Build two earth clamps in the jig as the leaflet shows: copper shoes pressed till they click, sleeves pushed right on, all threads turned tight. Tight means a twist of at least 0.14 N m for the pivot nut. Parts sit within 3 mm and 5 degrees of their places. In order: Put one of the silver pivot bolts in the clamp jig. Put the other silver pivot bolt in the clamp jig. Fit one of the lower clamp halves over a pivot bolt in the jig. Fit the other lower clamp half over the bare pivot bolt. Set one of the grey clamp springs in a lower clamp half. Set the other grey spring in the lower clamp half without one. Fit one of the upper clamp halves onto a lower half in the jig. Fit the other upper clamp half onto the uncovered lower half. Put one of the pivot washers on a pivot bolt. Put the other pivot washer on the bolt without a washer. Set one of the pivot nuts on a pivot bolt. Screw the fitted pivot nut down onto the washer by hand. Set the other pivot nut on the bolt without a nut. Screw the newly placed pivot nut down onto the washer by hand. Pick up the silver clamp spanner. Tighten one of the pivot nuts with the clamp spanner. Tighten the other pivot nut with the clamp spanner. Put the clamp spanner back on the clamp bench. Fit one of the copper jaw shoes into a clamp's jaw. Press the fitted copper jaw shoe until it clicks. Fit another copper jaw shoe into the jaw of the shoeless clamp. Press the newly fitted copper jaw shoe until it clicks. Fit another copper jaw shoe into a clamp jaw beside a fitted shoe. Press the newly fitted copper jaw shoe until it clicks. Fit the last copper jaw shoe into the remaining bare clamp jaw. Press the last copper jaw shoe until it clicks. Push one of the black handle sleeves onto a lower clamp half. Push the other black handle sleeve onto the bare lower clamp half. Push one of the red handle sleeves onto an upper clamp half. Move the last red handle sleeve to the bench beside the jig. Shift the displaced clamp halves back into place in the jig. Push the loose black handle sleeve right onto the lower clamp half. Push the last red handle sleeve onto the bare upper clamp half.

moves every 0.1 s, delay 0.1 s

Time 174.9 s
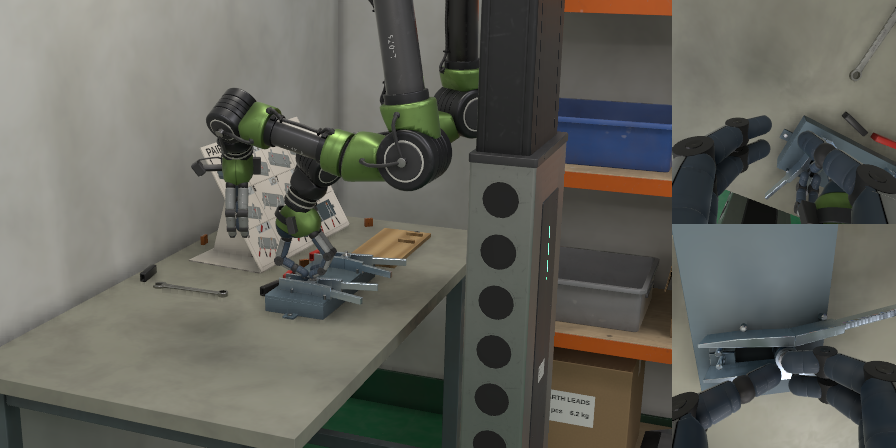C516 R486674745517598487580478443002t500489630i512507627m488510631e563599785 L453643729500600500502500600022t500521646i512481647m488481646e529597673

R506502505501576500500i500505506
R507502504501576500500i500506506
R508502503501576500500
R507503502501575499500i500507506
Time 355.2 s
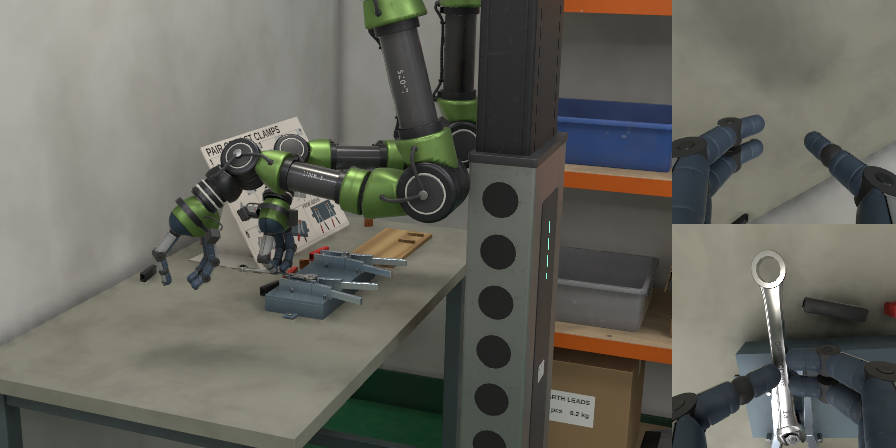C516 R469674754499600495547505588004t500489629i512510631m488510631e563613783 L428658699475597505413480454034t500526646i512475647m488475647e537609671

R504499505500509501500
hold
hold
R501500500
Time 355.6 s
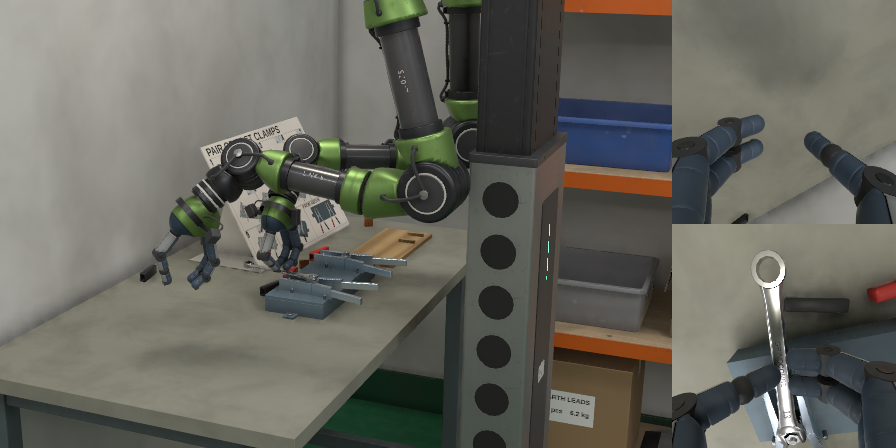C516 R470674755498600495553505584004t500489629i512510631m488510631e566613783 L428658699475597505413480454034t500526646i512475647m488475647e537609671

hold
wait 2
R502499502500504500500
R504499505500508500500
R507499508500515500500
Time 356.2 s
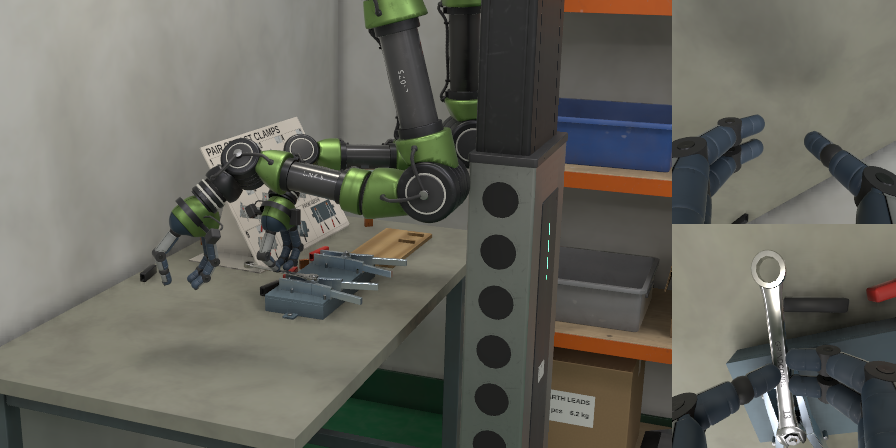C516 R470674756498600495556505583004t500489629i512510631m488510631e567613783 L428658699475597505413480454034t500526646i512475647m488475647e537609671

R509499511500520500500
R509499510500519500500
R508499507500515500500
R505499504500509500500
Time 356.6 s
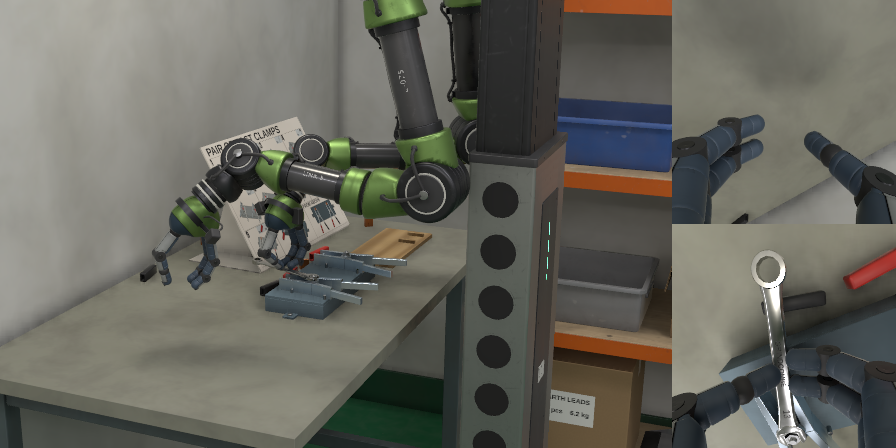C516 R473674759497600495572505569004t500489629i512510631m488510631e573612784 L429658699475597505413480454034t500526646i512475647m488475647e537609671

hold
hold
hold
R503500501500504500500
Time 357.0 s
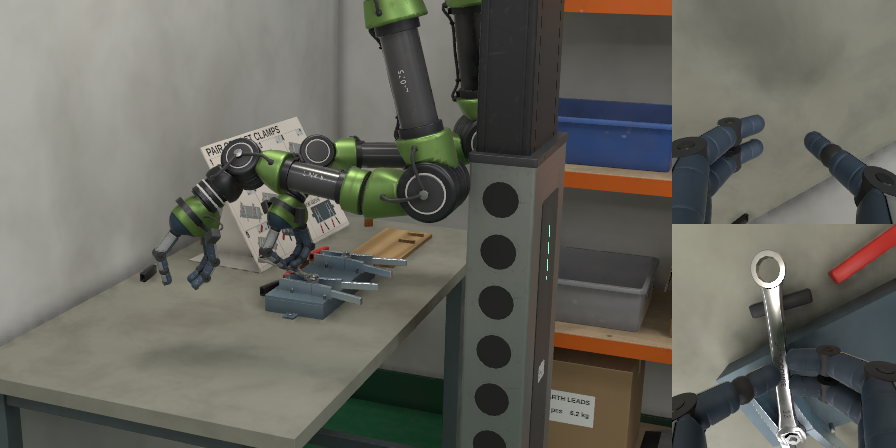C516 R473674760497600496575505566004t500489629i512510631m488510631e574612784 L429658699475597505413480454034t500526646i512475647m488475647e537609671

R505500503500508500500
R509500506500515500500
R512499508500520500500t500521483
R512499507500519500500
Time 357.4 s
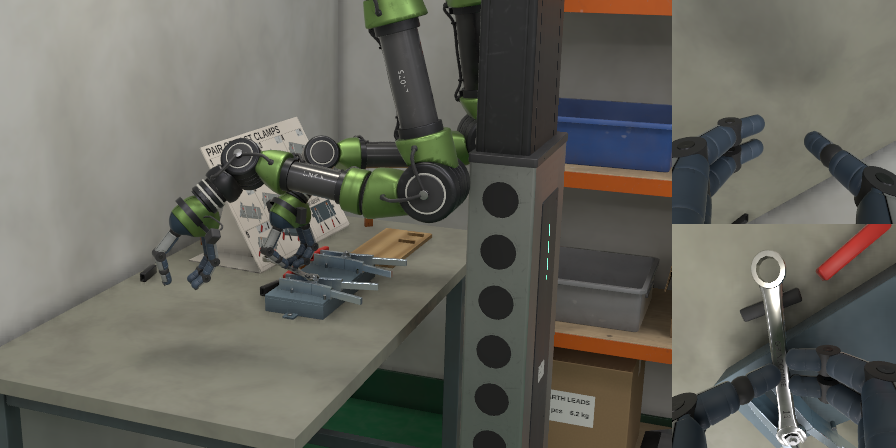C516 R476674762496600496585505552004t500489629i512510631m488510631e578611785 L429658699475597505413480454034t500526646i512475647m488475647e537609671

R509499505500515500500
R505499502500509501500
R503499501
hold
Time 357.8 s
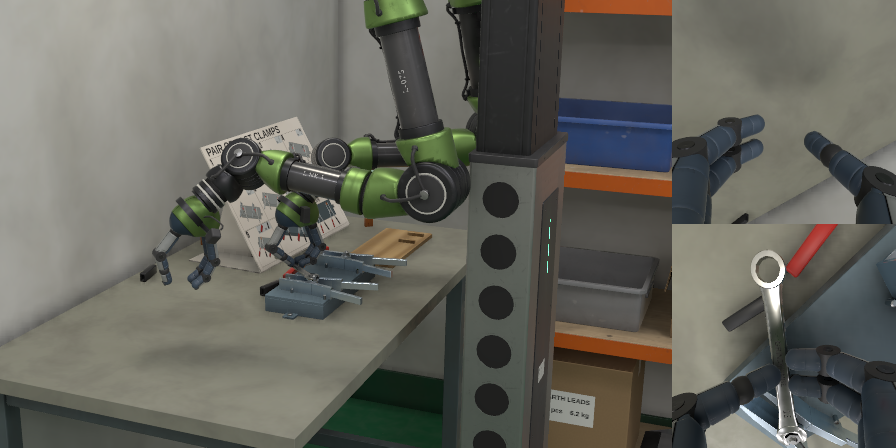C516 R478674763495600497590506543004t500489629i512510631m488510631e581610786 L429658699475597505413480454034t500526646i512475647m488475647e537609671

hold
hold
R500500499500499499500
R499500499500498499500
hold
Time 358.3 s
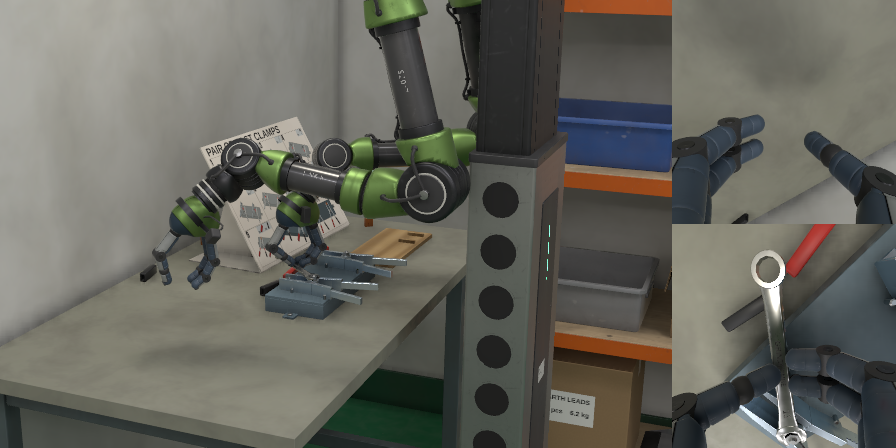C516 R478674763496600497589505544004t500489629i512510631m488510631e581611786 L429658699475597505413480454034t500526646i512475647m488475647e537609671

R499499499500498500500
R499499500
R498499501
R497500503
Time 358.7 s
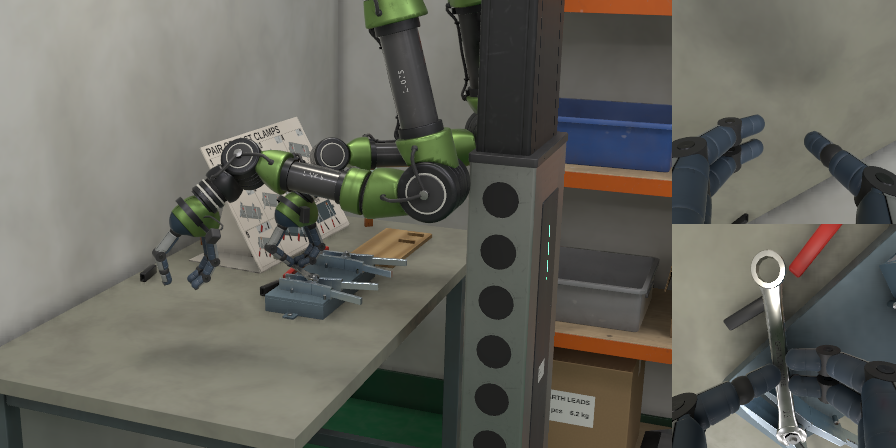C516 R477674763496600496589505546004t500489629i512510631m488510631e580611786 L429658699475597505413480454034t500526646i512475647m488475647e537609671

R496500504
R495499505
R495499506
R495498506
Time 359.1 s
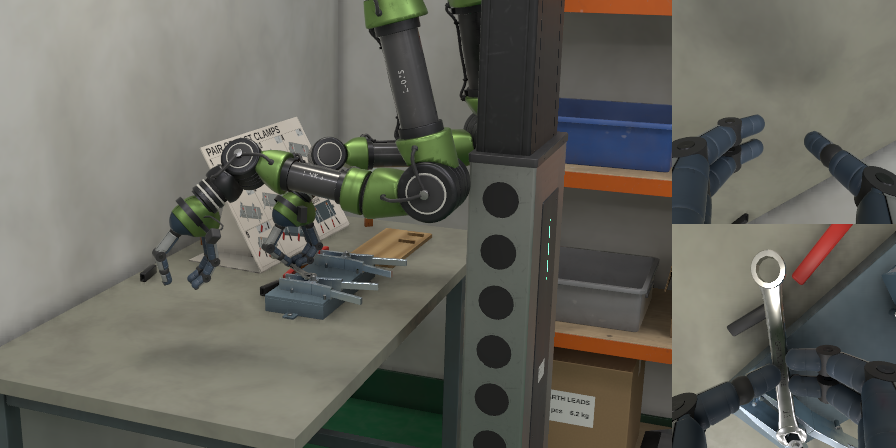C516 R476674764496600496589505546004t500489629i512510631m488510631e579611785 L429658699475597505413480454034t500526646i512475647m488475647e537609671

R495497505
R496496504
R498494502500499500500
R498488499500496500500
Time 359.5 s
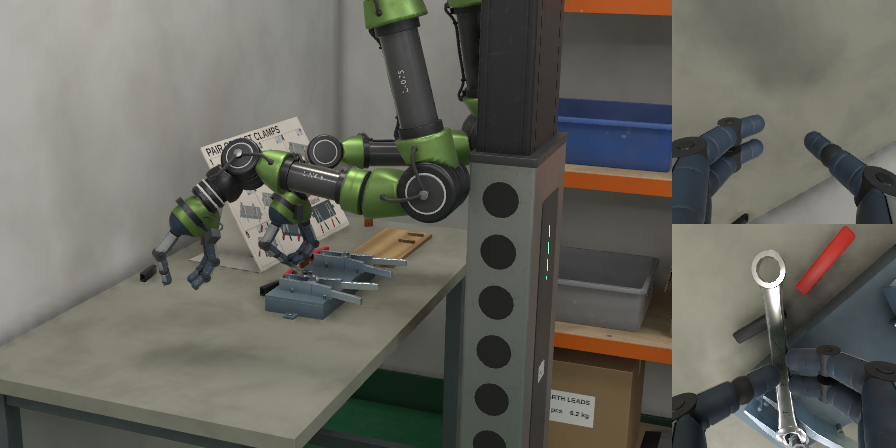C516 R474673766496600496589505546004t500489629i512510631m488510631e578611784 L429658699475597505413480454034t500526646i512475647m488475647e537609671

R497483495500491500500
R493483488500483499500
R490486482500476499500
R488490478500470498500
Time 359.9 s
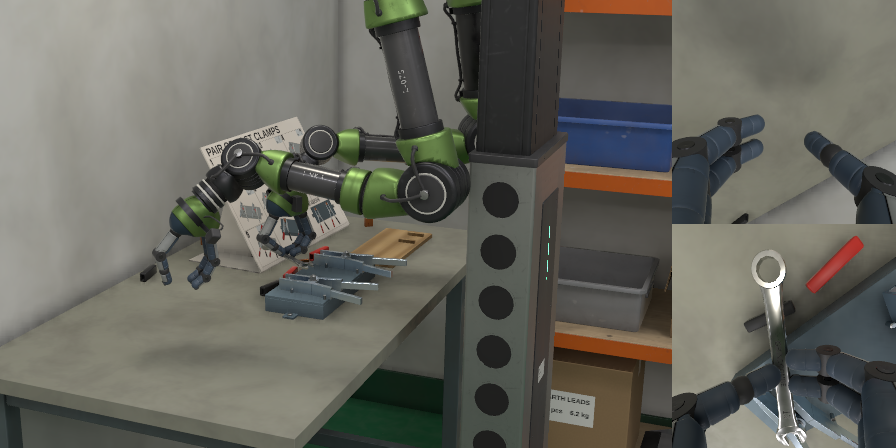C516 R472668762498600496577504563004t500489629i512510631m488510631e573612784 L429658699475597505413480454034t500526646i512475647m488475647e537609671

R487494477500467498500
R487497476499466499500
R487499475499466500500
R489501475499466500500
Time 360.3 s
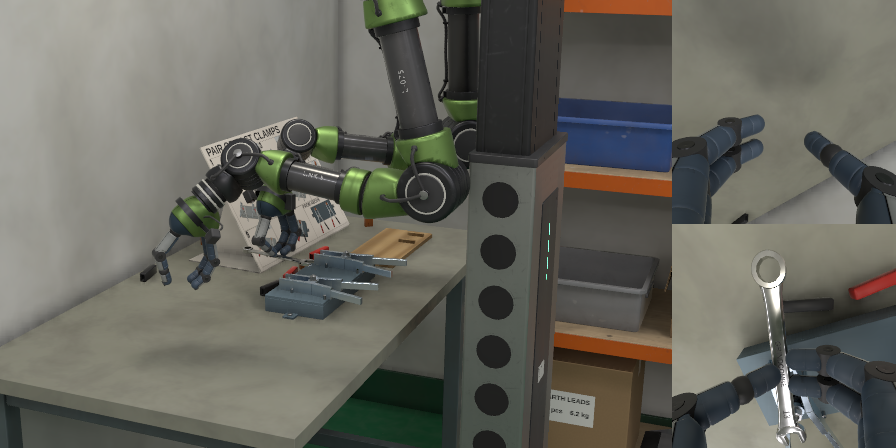C516 R467667755500600496551504586004t500489629i512510631m488510631e562614783 L428658699475597505413480454034t500526646i512475647m488475647e537609671

R489502475499467501500
R489506476499468501500
R490510479499471501500
R493514484500478500500
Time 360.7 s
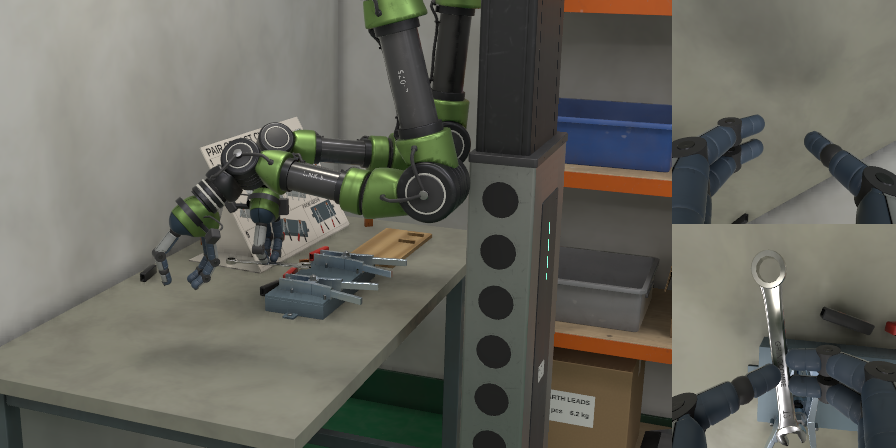C516 R463669746501600495511504599004t500489629i512510631m488510631e550613781 L428658699475597505413480454034t500526646i512475647m488475647e537609671

R496515490500486500500
R499511495500493500500
R500505498
hold
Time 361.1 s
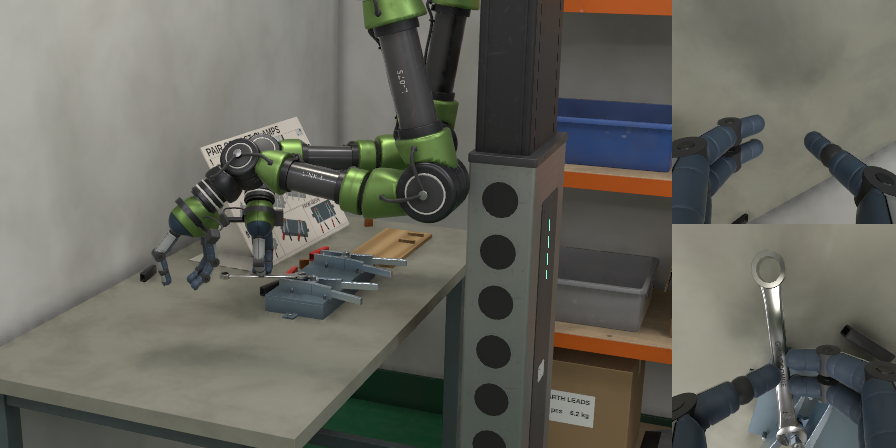C516 R462673744502600496502504600004t500489629i512510631m488510631e546613780 L428658699475597505413480454034t500526646i512475647m488475647e538609671

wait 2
R502500500499500500500
R504501500
R505502500499500501500
R505501500
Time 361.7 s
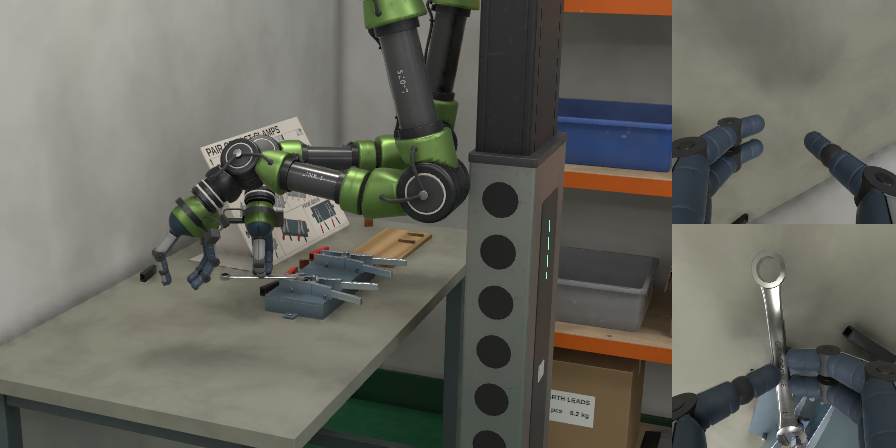C516 R462674744502600495502505600004t500489629i512510631m488510631e547613780 L428658699475597505413480454034t500526646i512475647m488475647e537609671

R505501501
R506500501
R507500502
R508499502
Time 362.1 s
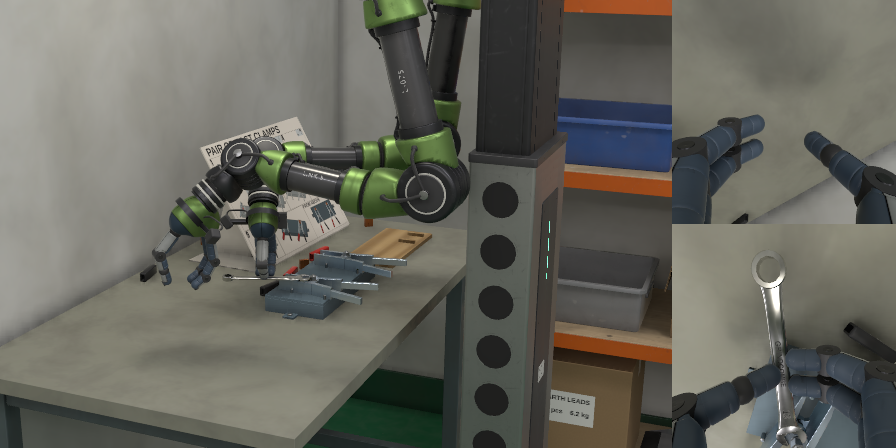C516 R464674744501600495502505600004t500489629i512510631m488510631e549613781 L428658699475597505413480454034t500526646i512475647m488475647e537609671

R508499502500499500500
R508499502
R506500501
R505500501
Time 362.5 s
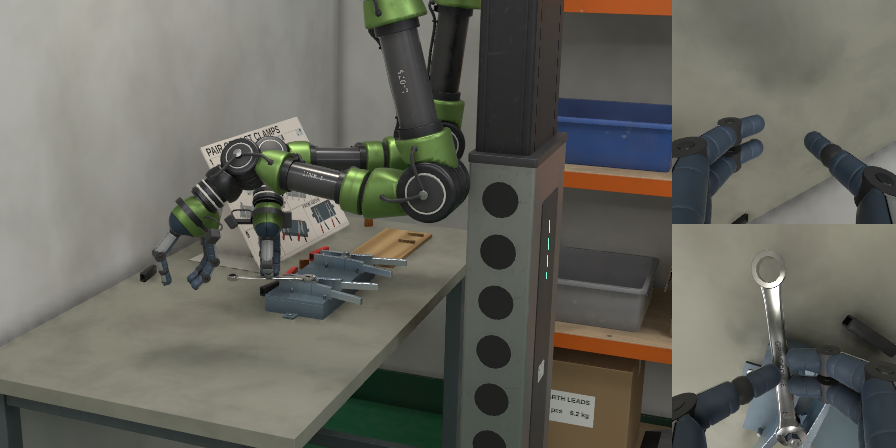C516 R466674745501600494501505600004t500489629i512510631m488510631e551613781 L428658699475597505413480454034t500526646i512475647m488475647e537609671

R504500501
hold
hold
hold
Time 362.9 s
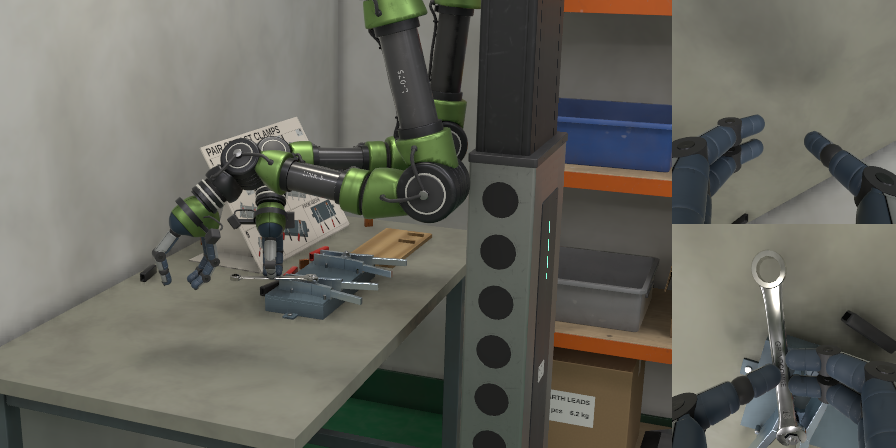C516 R467674745501600494501505600004t500489629i512510631m488510631e551613781 L428658699475597505413480454034t500526646i512475647m488475647e537609671

R501499502500504500500
R501499505500508500500
R502499510500515500500
R502499513500519500500
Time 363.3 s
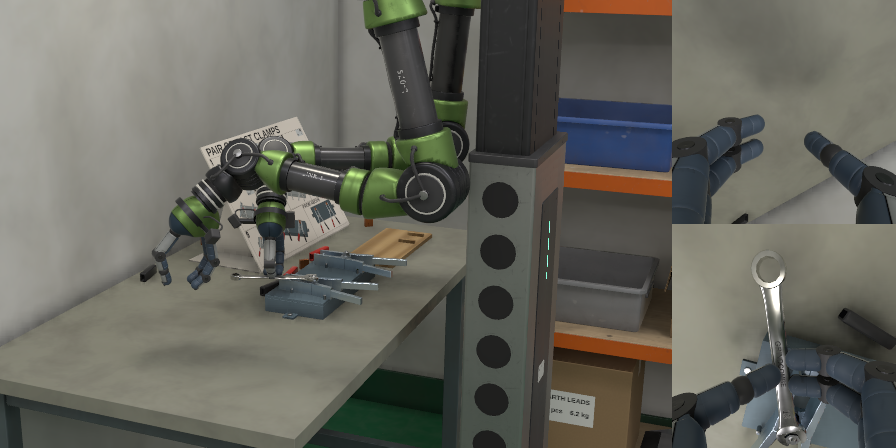C516 R467674747501600494512505599004t500489629i512510631m488510631e553614781 L428658699475597505413480454034t500526646i512475647m488475647e537609671

R503499513500519500500
R503499510500515500500t500521482i500482488
R502499506
R502500503500504500500
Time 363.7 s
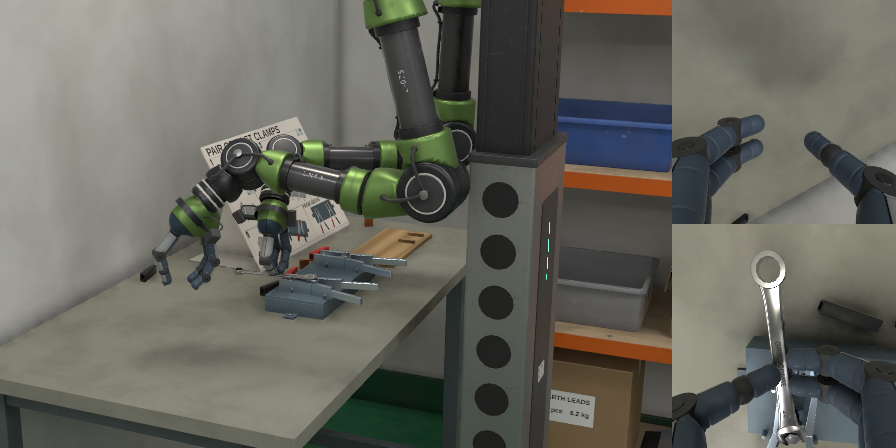C516 R468674750500600494528506596004t500489629i512510631m488510631e558614782 L429658699475597505413480454034t500526646i512475647m488475647e537609671

hold
R501499500
hold
hold
R502499502500504500500
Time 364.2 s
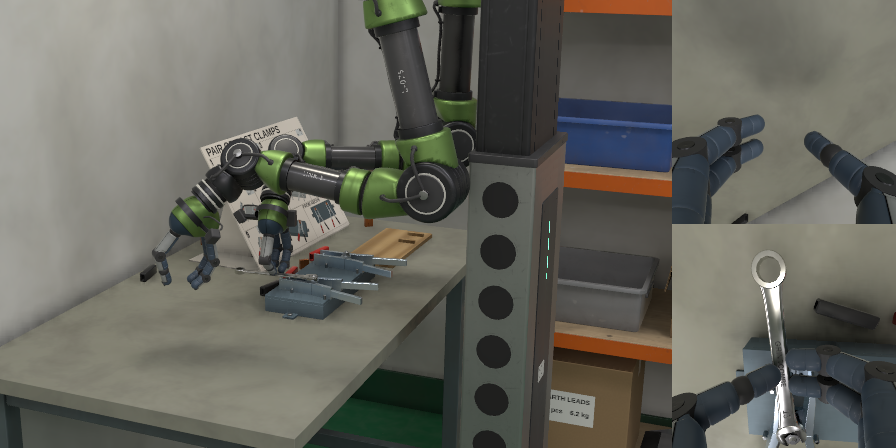C516 R468674750500600494529506596004t500489629i512510631m488510631e558614782 L428658699475597505413480454034t500526646i512475647m488475647e537609671

R502499505500508500500
R504499509500515500500
R506499512500519500500
R507499512500519500500
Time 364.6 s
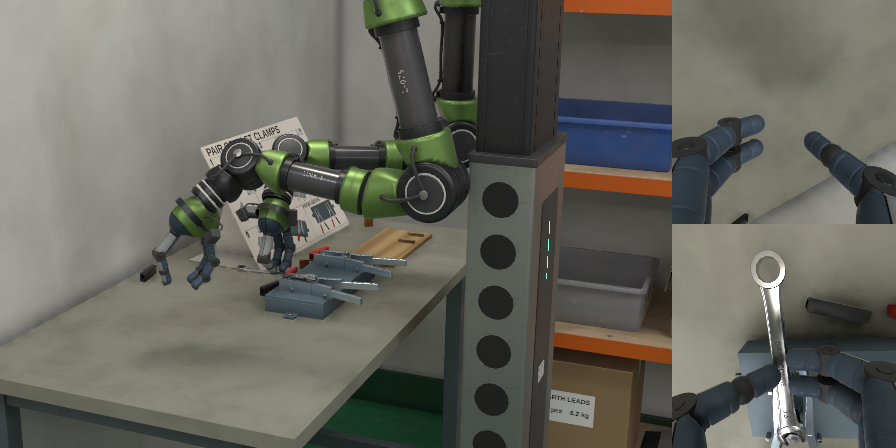C516 R469674753499600494542505591004t500489629i512510631m488510631e562614783 L428658699475597505413480454034t500526646i512475647m488475647e537609671

R506499509500515500500
R504500505500509500500
hold
hold
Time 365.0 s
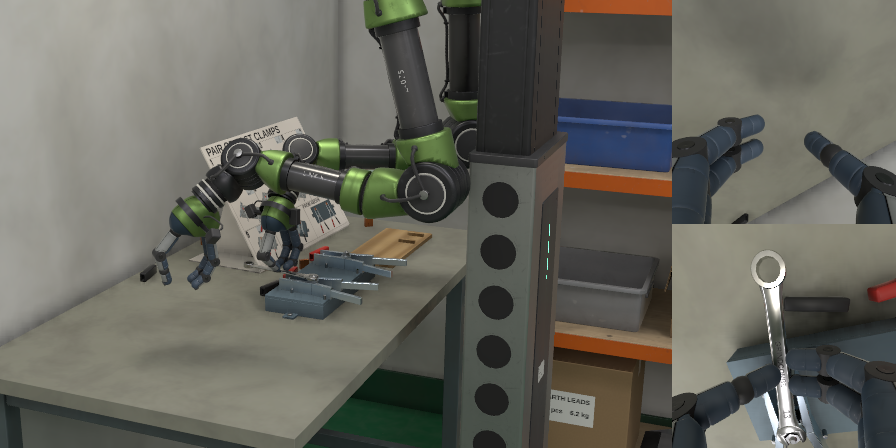C516 R470674755499600494554505584004t500489629i512510631m488510631e566613783 L429658699475597505413480454034t500526646i512475647m488475647e537609671

hold
R502499502500504500500
R504499504500508500500
R507499508500515500500
R509499510500520500500
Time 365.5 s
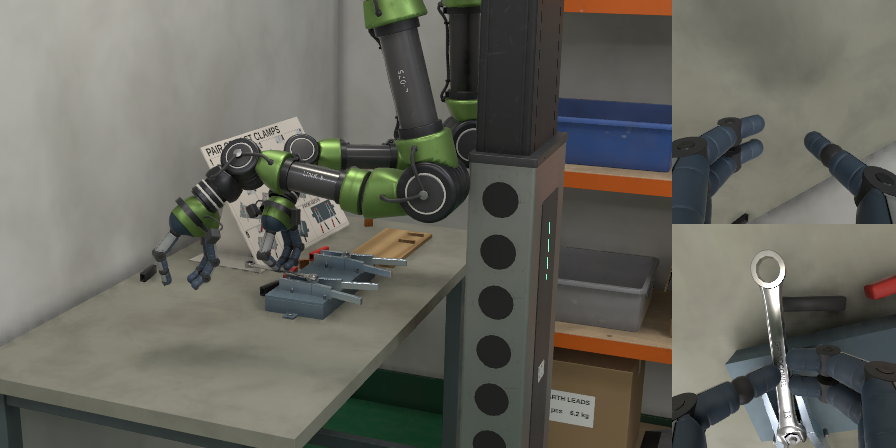C516 R471674756498600495558505581004t500489629i512510631m488510631e568613783 L428658699475597505413480454034t500526646i512475647m488475647e537609671

R509499509500519500500
R508499507500515501500
R505499504500509501500
hold
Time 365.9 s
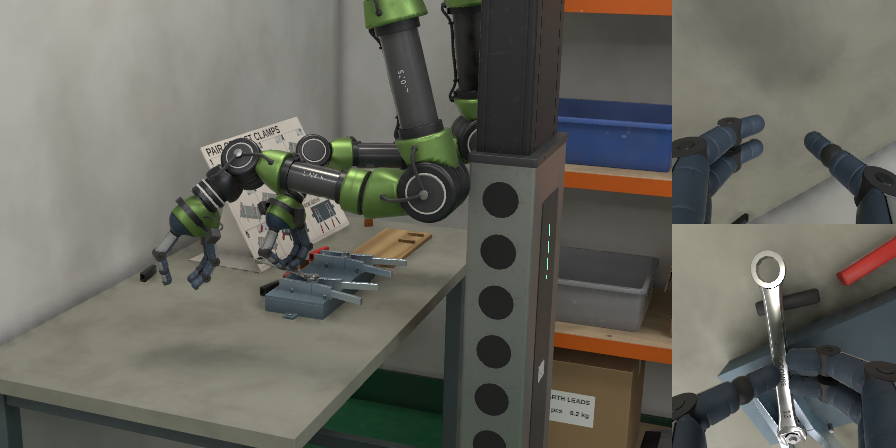C516 R473674760497600495574506567004t500489629i512510631m488510631e574612784 L429658699475597505413480454034t500526646i512475647m488475647e537609671

hold
hold
R502499501500504500500
R505499503500508500500
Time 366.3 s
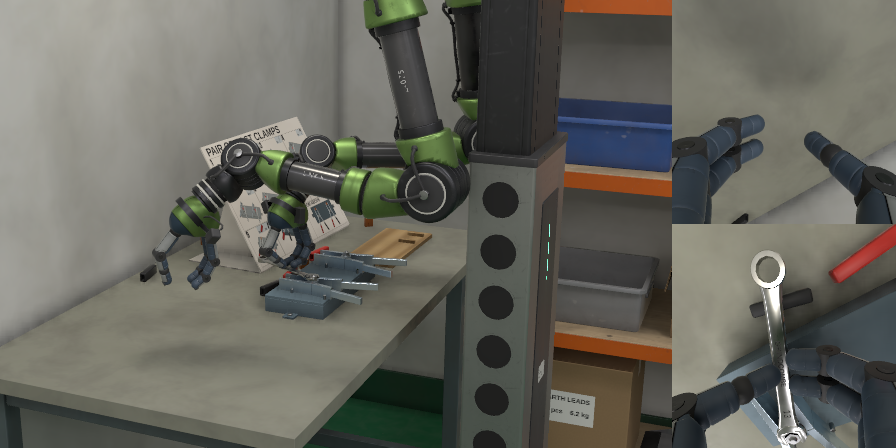C516 R474674760497600495575506566004t500489629i512510631m488510631e574612784 L429658699475597505413480454034t500526646i512475647m488475647e537609671

R509500506500515499500
R512500507500520500500
R511499507500520500500
R509499505500515500500
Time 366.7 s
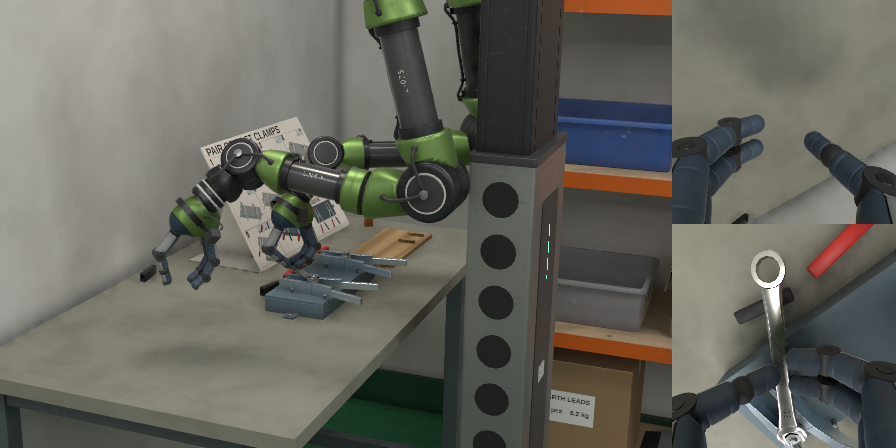C516 R477674762496600496586505550004t500489629i512510631m488510631e579611785 L429658699475597505413480454034t500526646i512475647m488475647e537609671

R505499502500509500500
hold
hold
hold
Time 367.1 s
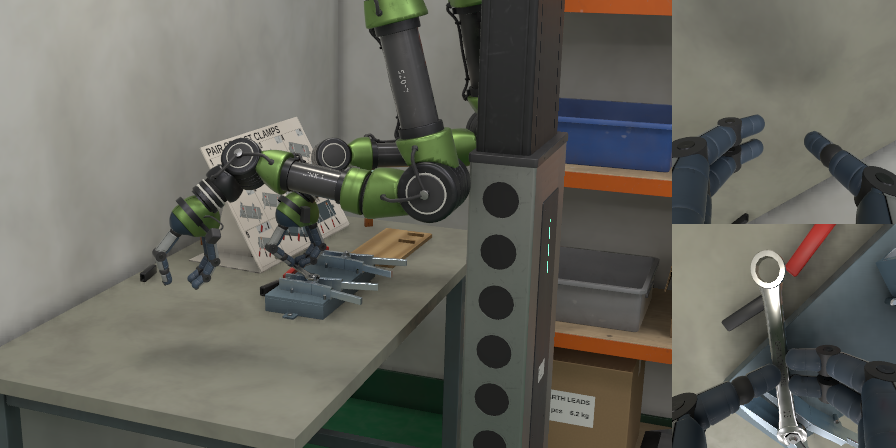C516 R478674763496600496590505544004t500489629i512510631m488510631e581611786 L429658699475597505413480454034t500526646i512475647m488475647e537609671

hold
R500499499500500500500
R499499499500498500500
hold
R498500499500498500500
hold
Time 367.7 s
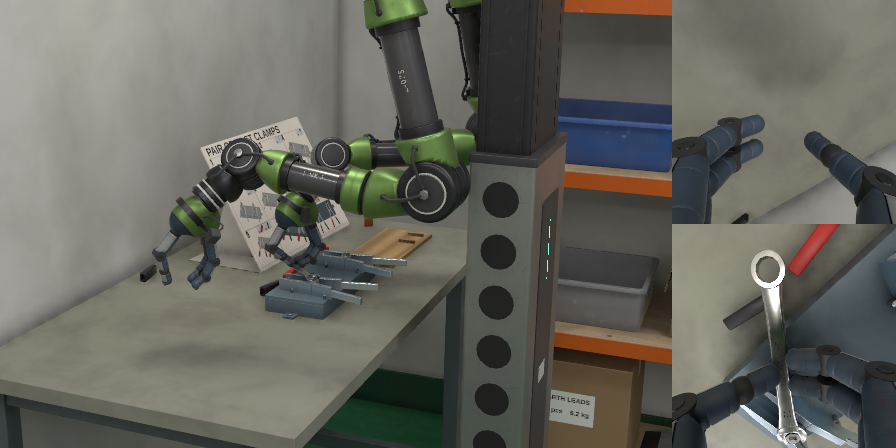C516 R478674763496600496589505546004t500489629i512510631m488510631e580611786 L429658699475597505413480454034t500526646i512475647m488475647e537609671

R498499501500499500500
R497499503
R496499504
R495499505
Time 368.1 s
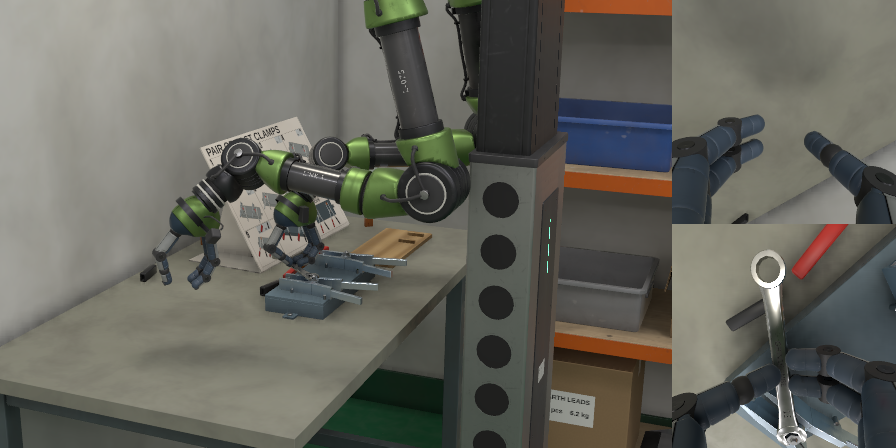C516 R477674763496600496588505547004t500489629i512510631m488510631e579611785 L429658699475597505413480454034t500526646i512475647m488475647e537609671

R495499505
R495498505
R495498505
R496496504
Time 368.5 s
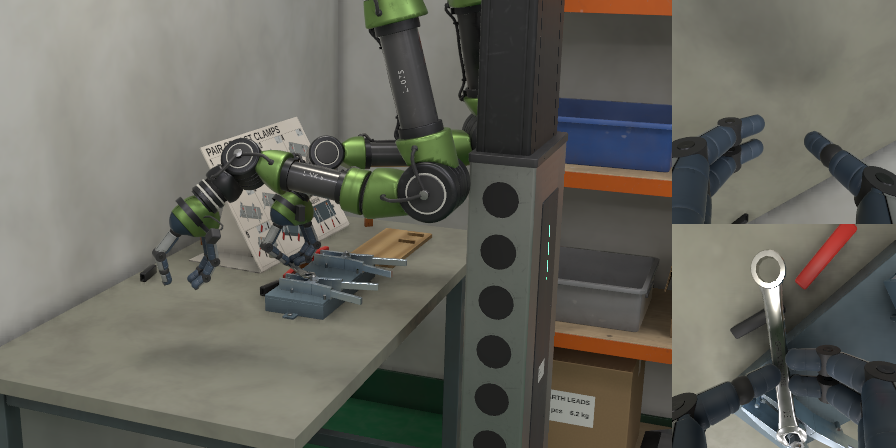C516 R475674765496600496588505547004t500489629i512510631m488510631e578611784 L429658699475597505413480454034t500526646i512475647m488475647e537609671

R497494503
R498488499500496500500
R497483495500491500500
R494483488500483499500
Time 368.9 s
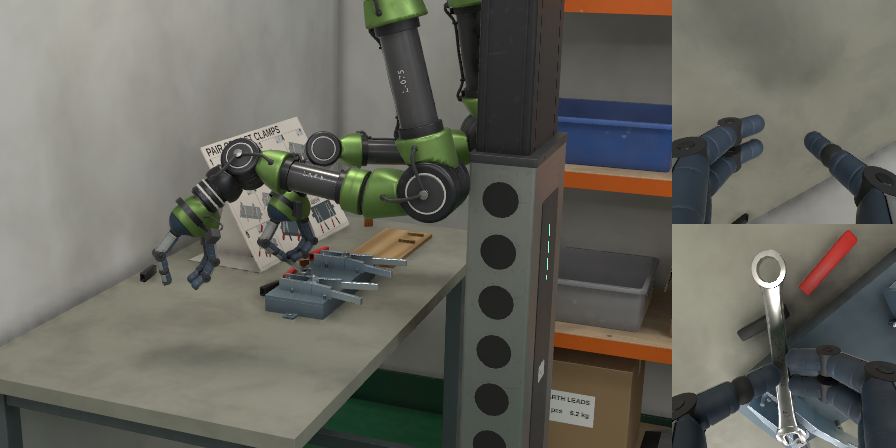C516 R474670765496600496586505550004t500489629i512510631m488510631e577612784 L429658699475597505413480454034t500526646i512475647m488475647e537609671

R491486482500476499500
R488490478500470498500
R487494477499467498500
R487497476499466499500
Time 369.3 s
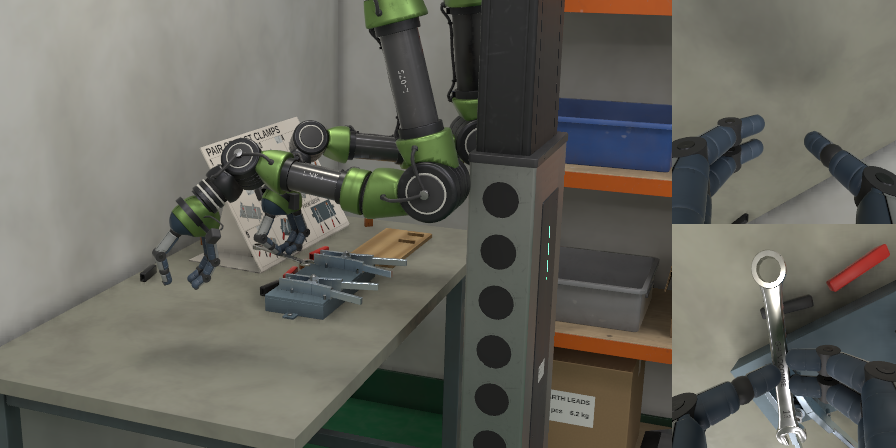C516 R470667759500600495567504574004t500489629i512510631m488510631e568613783 L429658699475597505413480454034t500526646i512475647m488475647e537609671

R487499476499466500500
R488501475499466501500
R489502475499467501500
R489506476500468501500
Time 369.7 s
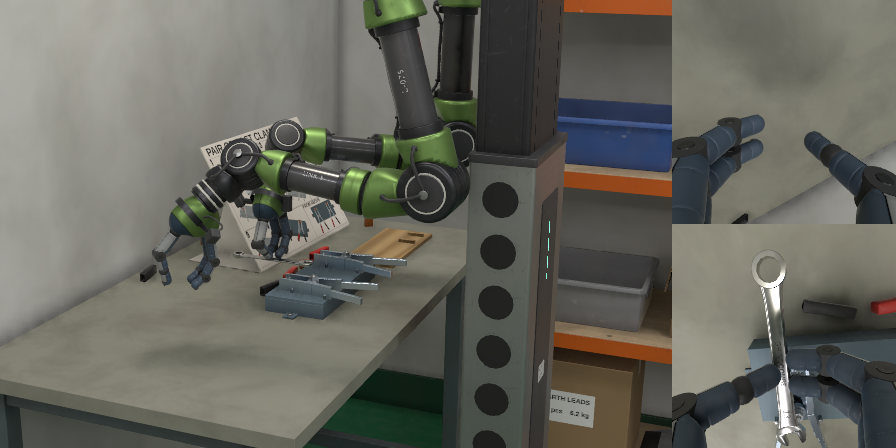C516 R465667749501600495527505596004t500489629i512510631m488510631e556614782 L428658699475597505413480454034t500526646i512475647m488475647e537609671

R490510478500471501500
R493514484500478500500
R496515490499486500500
R499511495499493500500
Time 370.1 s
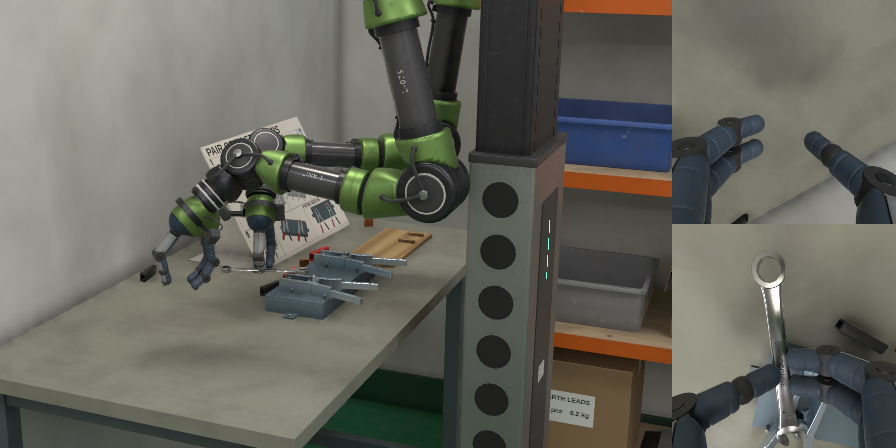C516 R462672744502600496504504600004t500489629i512510631m488510631e547613780 L428658699475597505413480454034t500526646i512475647m488475647e537609671

hold
hold
hold
R502501501
R504502501
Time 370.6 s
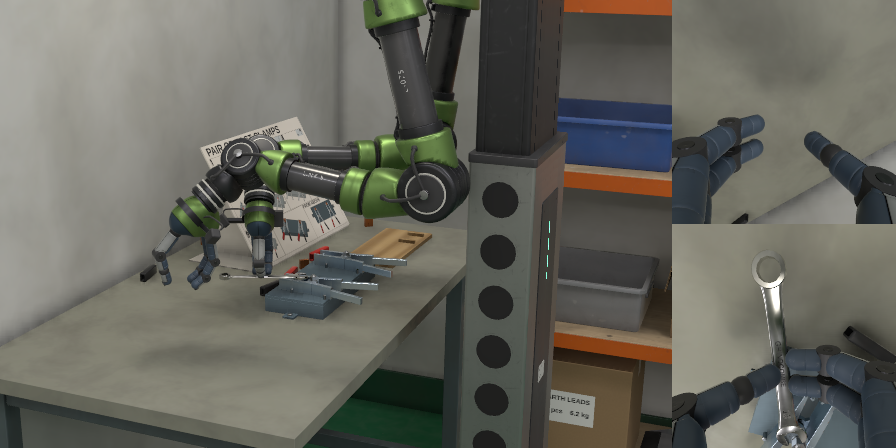C516 R462673744502600495501505600004t500489629i512510631m488510631e546613780 L429658699475597505413480454034t500526646i512475647m488475647e538609671

R505502501501500501500
R506502500
R506501500
R506500501
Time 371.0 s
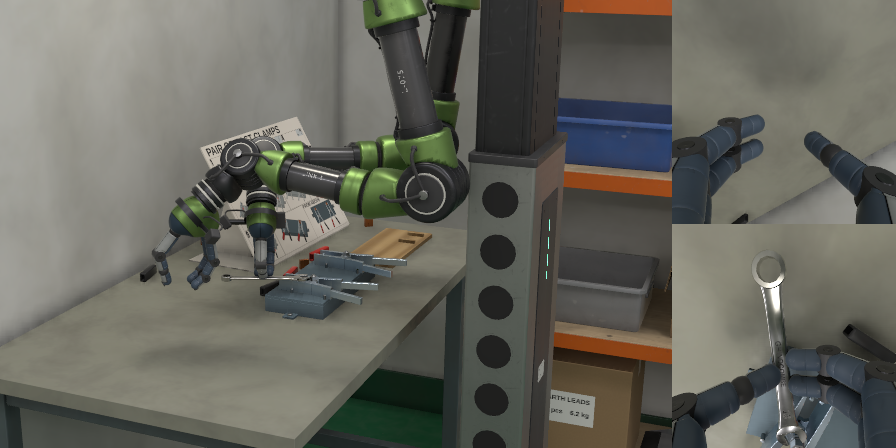C516 R463674744501600496501504600004t500489629i512510631m488510631e548613780 L428658699475597505413480454034t500526646i512475647m488475647e538609671

R507499502
R508499502
R508499502
R507499502
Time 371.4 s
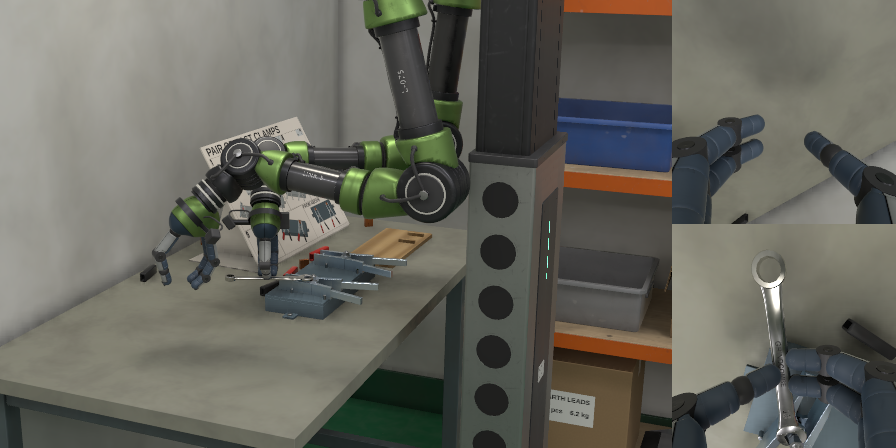C516 R465674744501600496501504600004t500489629i512510631m488510631e550613781 L428658699475597505413480454034t500526646i512475647m488475647e537609671

R506499501
R505500501
hold
hold
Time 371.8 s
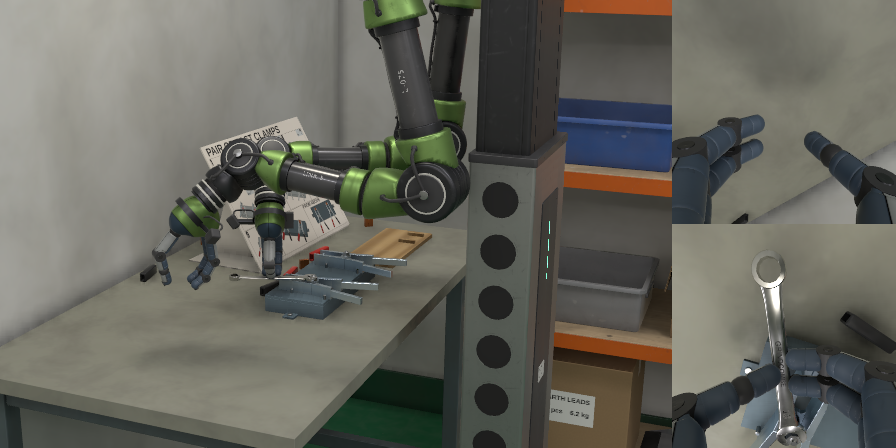C516 R467674745501600496501504600004t500489629i512510631m488510631e551613781 L428658699475597505413480454034t500526646i512475647m488475647e537609671

hold
R502499503500503500500
R502499505500508500500
R502499510500515500500
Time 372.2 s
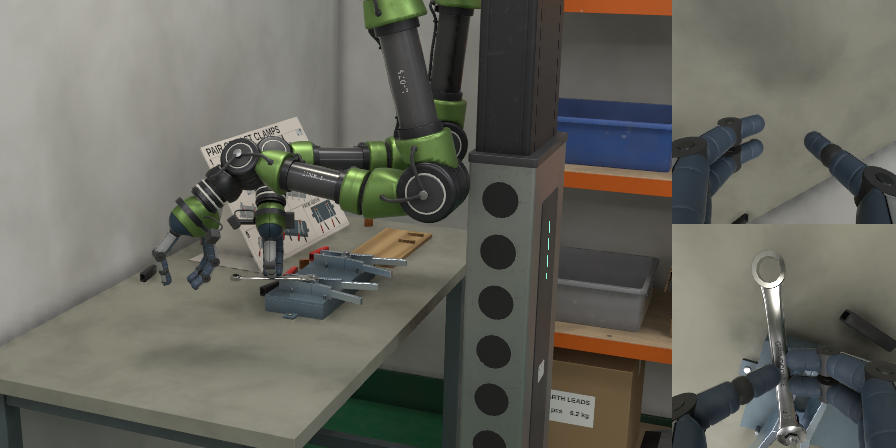C516 R467674746501600496505504600004t500489629i512510631m488510631e552613781 L428658699475597505413480454034t500526646i512475647m488475647e537609671

R502499513500519500500
R503499513500519500500
R503500510500515500500
R502499506500509500500
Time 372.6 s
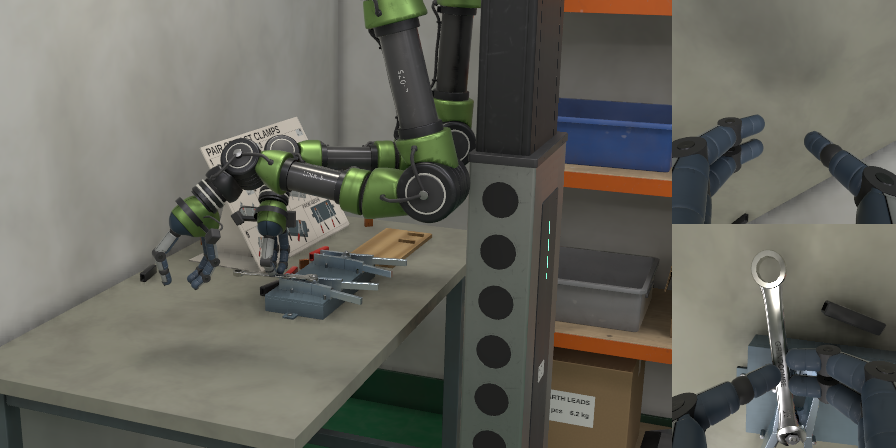C516 R468674750500600495525504597004t500489629i512510631m488510631e557614782 L429658699475597505413480454034t500526646i512475647m488475647e537609671

hold
hold
hold
R502499502500504500500
R503499505500508500500
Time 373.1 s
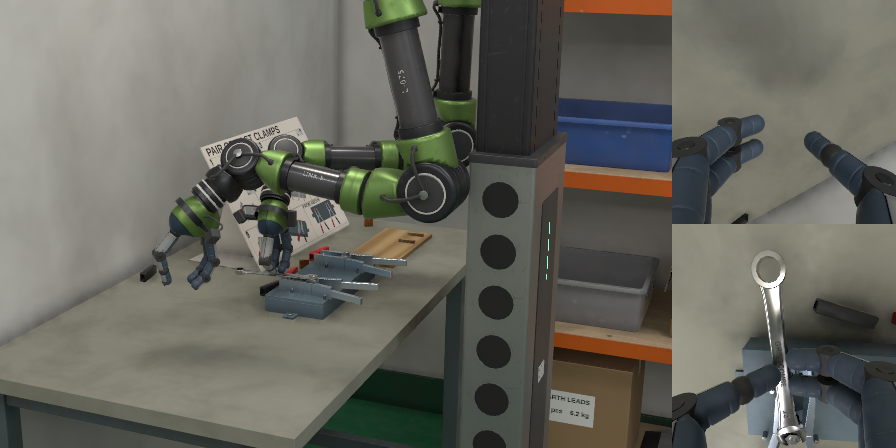C516 R468674750500600495529504596004t500489629i512510631m488510631e558614782 L428658699475597505413480454034t500526646i512475647m488475647e537609671

R505499509500515500500
R506499512500519500500
R506500512500519500500
R505499509500515501500
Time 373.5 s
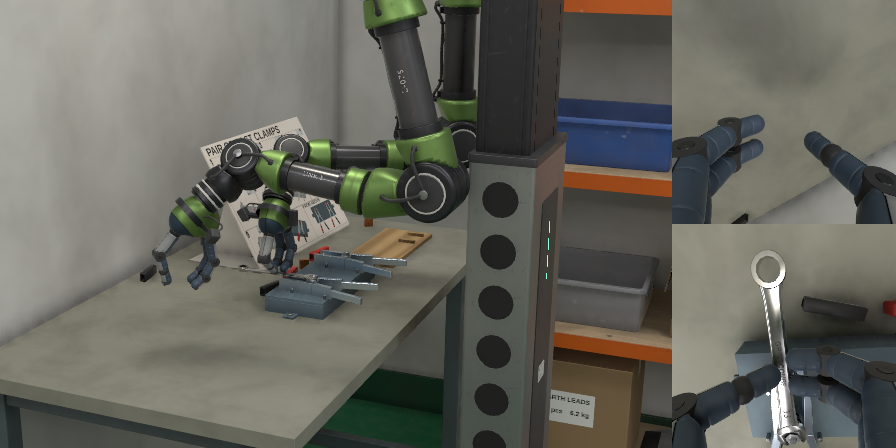C516 R469674754500600495544504590004t500489629i512510631m488510631e563613783 L428658699475597505413480454034t500526646i512475647m488475647e537609671

R504499505501509501500
R502499502
R501500500500502500500
R501500500
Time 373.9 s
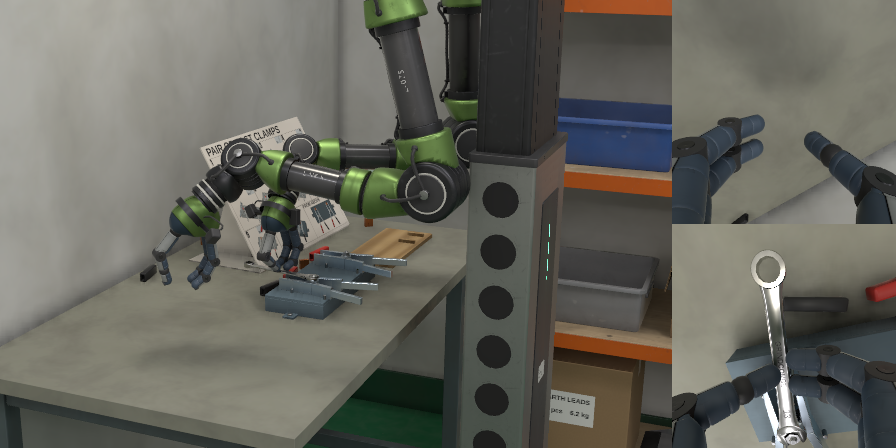C516 R470674755498600496553504584004t500489629i512510631m488510631e566613783 L429658699475597505413480454034t500526646i512475647m488475647e537609671

hold
hold
R502499502500504500500
R504499504500508500500
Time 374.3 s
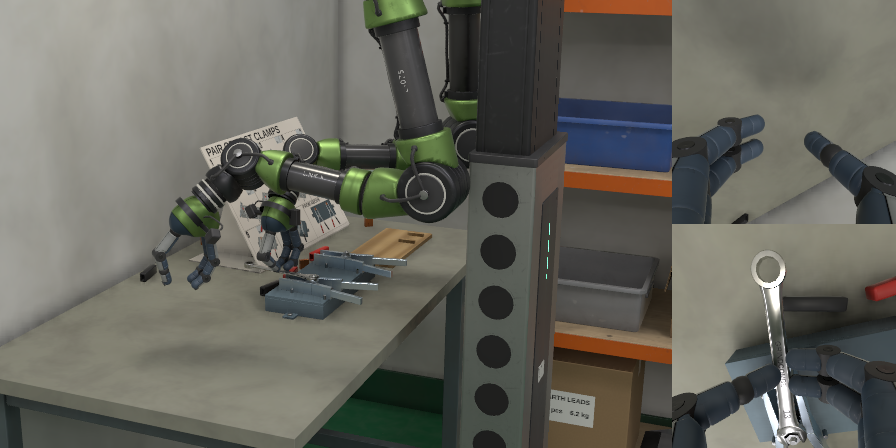C516 R470674755499600496554504584004t500489629i512510631m488510631e566613783 L429658699475597505413480454034t500526646i512475647m488475647e537609671

R507499508500515500500
R509499510500519500500
R509499509500519500500m500481487
R508499507500515500500
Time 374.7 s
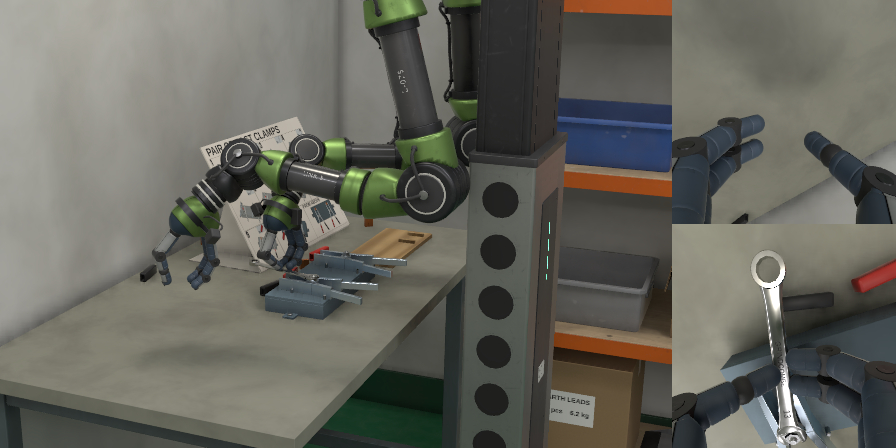C516 R472674758498600496567504574004t500489629i512510631m488510631e571613784 L428658699475597505413480454034t500526646i512475647m488475647e537609671

R505499504500509500500
R503499501500505500500
hold
hold
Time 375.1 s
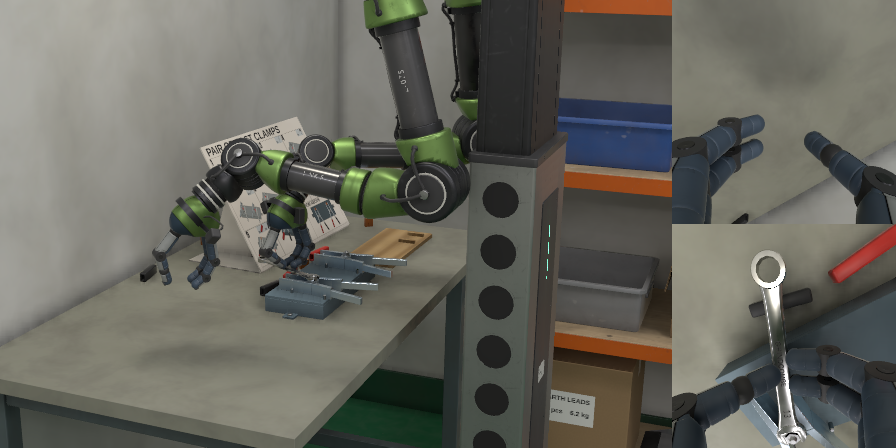C516 R474674760498600496575504566004t500489629i512510631m488510631e573612784 L429658699475597505413480454034t500526646i512475647m488475647e537609671

hold
R502500501500504500500
R505500503500508500500
R509499505500515500500
